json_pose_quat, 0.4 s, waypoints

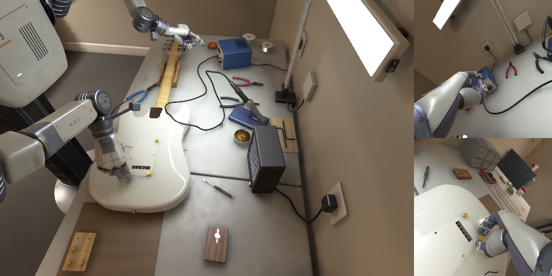R 438 -137 81, 1 0 -100, 61 -80 0, 18, tips 15 30 124, 24 62 125, 6 63 126, -10 41 60, -22 40 54. L 430 465 137, 32 19 -93, -79 -48 -37, 0, tips 33 -78 94, 29 -110 121, 5 -40 64, -10 -37 59, -22 -37 54. Base. Camera 791 -405 716, -19 58 -79, 95 31 0
{"right": {"position": [0.438, -0.137, 0.081], "rotation": [0.000, -0.948, -0.320, -0.003], "gripper": 0.018, "thumb": [0.015, 0.030, 0.124], "index": [0.024, 0.062, 0.125], "middle": [0.006, 0.063, 0.126], "ring": [-0.010, 0.041, 0.060], "little": [-0.022, 0.040, 0.054]}, "left": {"position": [0.430, 0.465, 0.137], "rotation": [0.166, -0.857, 0.480, -0.093], "gripper": 0.000, "thumb": [0.033, -0.078, 0.094], "index": [0.029, -0.110, 0.121], "middle": [0.005, -0.040, 0.064], "ring": [-0.010, -0.037, 0.059], "little": [-0.022, -0.037, 0.054]}, "base": [0.000, 0.000, 0.000]}

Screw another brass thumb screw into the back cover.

{"right": {"position": [0.437, -0.138, 0.082], "rotation": [0.002, -0.691, -0.723, -0.002], "thumb": [0.015, 0.031, 0.124], "index": [0.024, 0.063, 0.125], "middle": [0.006, 0.064, 0.126], "ring": [-0.010, 0.041, 0.063], "little": [-0.022, 0.039, 0.059]}, "left": {"position": [0.430, 0.464, 0.138], "rotation": [0.166, -0.854, 0.484, -0.097], "thumb": [0.033, -0.078, 0.095], "index": [0.029, -0.111, 0.121]}}
